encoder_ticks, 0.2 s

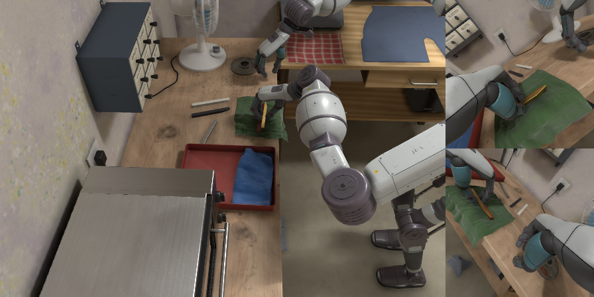R joints 80 73 -64 115 64 -50 20, 669 -336 876, 0 -1 -100, 91 42 -1, 24, tips 21 36 153, 30 80 155, 6 81 154. L joints 89 25 -84 113 17 -83 78, 684 -104 852, 19 -3 -98, -97 16 -20, 6, tips 21 -44 153, 30 -72 155, 5 -70 155. Torso joints 435. Base. Camera 700 984 1855, 9 -67 -74, -100 -9 -4
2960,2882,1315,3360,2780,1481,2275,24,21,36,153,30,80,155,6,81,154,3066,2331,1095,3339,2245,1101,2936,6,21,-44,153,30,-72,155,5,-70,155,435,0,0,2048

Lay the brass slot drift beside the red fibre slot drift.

2960,2882,1315,3360,2780,1481,2276,24,21,36,154,30,81,155,6,81,154,3065,2331,1095,3336,2244,1103,2935,0,24,-63,148,29,-59,150,6,-63,152,435,0,0,2048
